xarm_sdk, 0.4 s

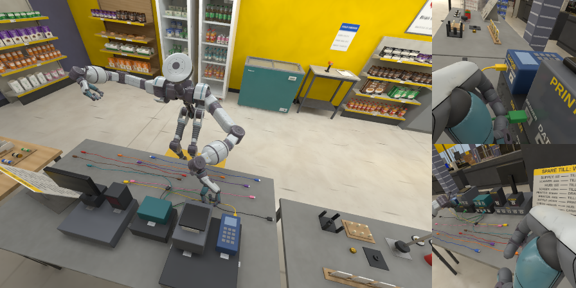R 445 -520 344, -21 74 -65, 96 26 -1, 8, tips 24 38 133, 26 78 136, 9 55 93. L 980 476 113, 67 3 -75, 3 -100 0, 0, tips 25 -51 132, 27 -71 134, 9 -55 89. Base. Camera 1443 536 1013, -74 -10 -67, -20 98 9
right.set_servo_cartesian([445.0, -519.9, 344.1, -179.5, -49.8, 105.0])
right.set_gripper_position(54)
right.move_thumb(24.3, 38.3, 133.0)
right.move_index(26.2, 78.0, 135.5)
right.move_middle(8.7, 54.6, 92.7)
left.set_servo_cartesian([980.3, 476.1, 112.9, -179.8, -41.8, 1.8])
left.set_gripper_position(0)
left.move_thumb(24.6, -51.2, 132.3)
left.move_index(27.1, -70.8, 134.5)
left.move_middle(8.6, -54.6, 88.7)
base.move(0.0, 0.0, 0.0)

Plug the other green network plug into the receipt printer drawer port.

right.set_gripper_position(56)
right.move_thumb(24.4, 38.4, 133.0)
right.move_index(26.1, 77.9, 135.5)
right.move_middle(8.7, 54.7, 92.8)
left.set_servo_cartesian([982.8, 475.7, 114.2, -179.8, -41.8, 1.8])
left.move_thumb(27.7, -68.2, 122.4)
left.move_index(30.9, -51.9, 124.0)
left.move_middle(8.7, -54.7, 81.9)
